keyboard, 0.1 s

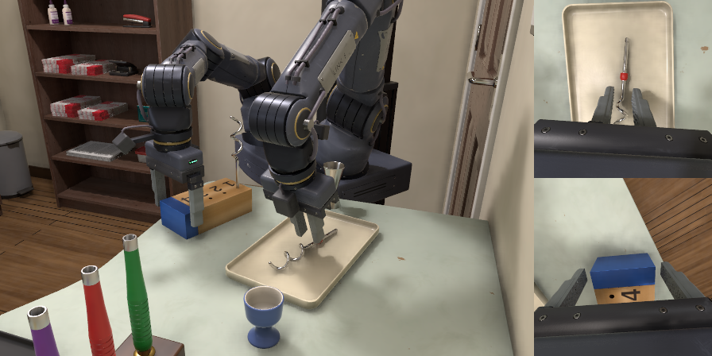R -160 372 744, 0 100 1, -70 0 71, 102. L 72 375 667, 23 93 28, 76 0 -65, 24. Camera 1216, 0 39 92, 100 0 0

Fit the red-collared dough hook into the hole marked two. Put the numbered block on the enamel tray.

R> f7 s1 L> d1 f5 w1
